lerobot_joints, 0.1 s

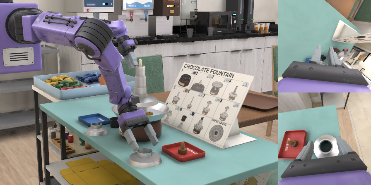R joints 91 73 43 115 -112 -102 -1, 367 -494 63, 7 -70 -71, -99 -10 0, 76. L joints 89 22 80 46 -32 -78 -133, 684 111 229, 9 -53 -84, 15 -83 54, 26. Torso joints 823. Base. Camera -310 -1543 537, 51 83 -23, 85 -53 0
{"right_j1.pos": 91.0, "right_j2.pos": 73.1, "right_j3.pos": 43.0, "right_j4.pos": 114.6, "right_j5.pos": -111.8, "right_j6.pos": -102.3, "right_j7.pos": -1.0, "right_grip.pos": 81, "left_j1.pos": 88.9, "left_j2.pos": 21.9, "left_j3.pos": 80.3, "left_j4.pos": 45.9, "left_j5.pos": -32.2, "left_j6.pos": -77.6, "left_j7.pos": -132.6, "left_grip.pos": 27, "t1.pos": 823.3, "forward.pos": 0.0, "left.pos": 0.0, "turn_left.pos": 0.0}

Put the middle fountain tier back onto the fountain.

{"right_j1.pos": 90.6, "right_j2.pos": 72.3, "right_j3.pos": 42.9, "right_j4.pos": 114.0, "right_j5.pos": -111.9, "right_j6.pos": -101.7, "right_j7.pos": -0.7, "right_grip.pos": 81, "left_j1.pos": 88.8, "left_j2.pos": 21.9, "left_j3.pos": 80.3, "left_j4.pos": 45.8, "left_j5.pos": -32.2, "left_j6.pos": -77.6, "left_j7.pos": -132.6, "left_grip.pos": 27, "t1.pos": 823.3, "forward.pos": 0.0, "left.pos": 0.0, "turn_left.pos": 0.0}
